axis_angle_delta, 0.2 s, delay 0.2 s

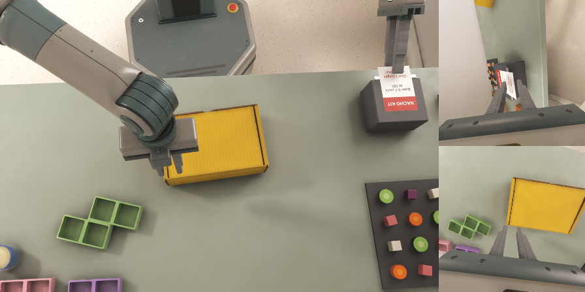R 742 -98 134, 14 -1 -99, 2 100 -1, 26. L 571 455 80, 83 -10 -55, -54 5 -84, 30. Base. Camera 923 -28 899, -26 5 -96, 16 99 1

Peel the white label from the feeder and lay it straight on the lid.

right position: 0.0 0.0 0.0
left position: 0.2 0.0 0.5; rotation: 1.00 -0.05 0.00 0.4; gripper: 0.1
base: 0.0 0.0 0.0
